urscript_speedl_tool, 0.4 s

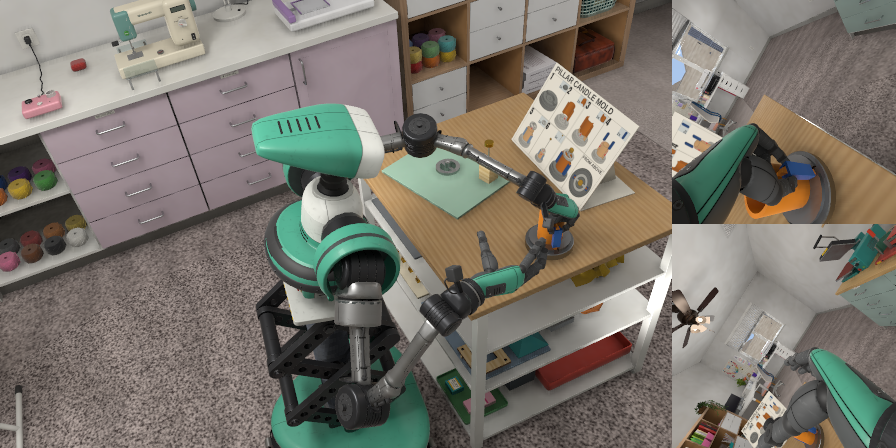R 228 914 900, 31 -8 95, 95 4 -30, 96, tips 15 -12 123, 21 106 124, 4 106 125, -13 107 122, -28 104 102. L 452 1268 1273, -4 98 21, -100 -3 -7, 7, tips 16 -29 124, 16 -57 126, 7 -45 62, -10 -43 56, -22 -42 51. Base. Camera 1369, -9 67 74, 99 14 0

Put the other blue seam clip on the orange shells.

speedl(in_tool([0.000, 0.000, 0.000, 0.00, 0.00, 0.00]), a=5) # right
rq_move(0) # right
set_thumb([0.000, 0.000, 0.000]) # right
set_index([0.000, 0.000, 0.000]) # right
set_middle([0.000, 0.000, 0.000]) # right
set_ring([0.000, 0.000, 0.000]) # right
set_little([0.000, 0.000, 0.000]) # right
speedl(in_tool([0.004, 0.000, 0.021, 0.00, 0.00, 0.00]), a=5) # left
rq_move(255) # left
set_thumb([-0.004, 0.024, 0.007]) # left
set_index([-0.006, -0.026, 0.011]) # left
set_middle([0.000, 0.000, 0.000]) # left
set_ring([0.000, 0.000, 0.000]) # left
set_little([0.000, 0.000, 0.000]) # left
set_base([0.000, 0.000, 0.000])
